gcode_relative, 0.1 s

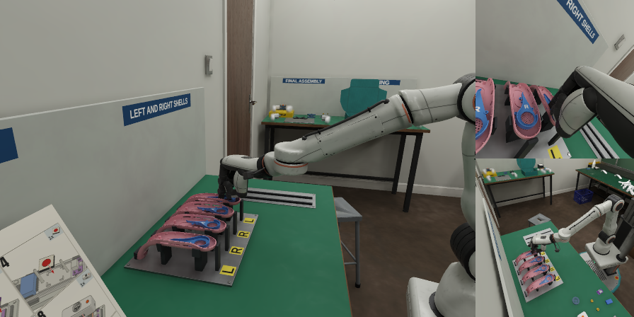R 743 14 88, 43 -8 -90, 82 -39 43, 0, tips 30 63 114, 24 68 177, 9 62 106, -14 57 94, -31 55 85. Base. Camera 320 791 476, 41 -86 -29, -90 -43 1

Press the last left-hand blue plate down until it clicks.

G91 G1 X-0.2 Y0.1 Z-2.3
